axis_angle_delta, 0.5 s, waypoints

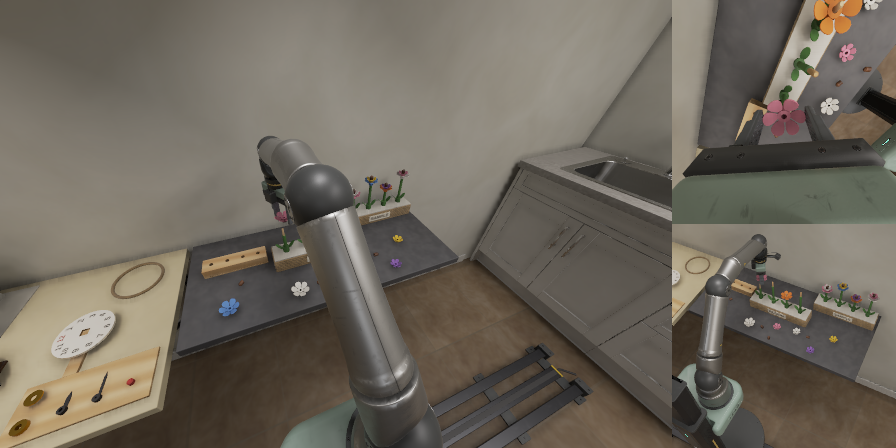R 635 72 211, -1 0 -100, -86 -50 0, 59. Base. Camera 13 120 665, 73 -27 -63, -35 -94 0

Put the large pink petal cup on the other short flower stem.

position: -0.6 1.1 -1.6; rotation: -0.06 -0.13 0.99 1.2; gripper: 5.5
base: 0.0 -0.1 0.0
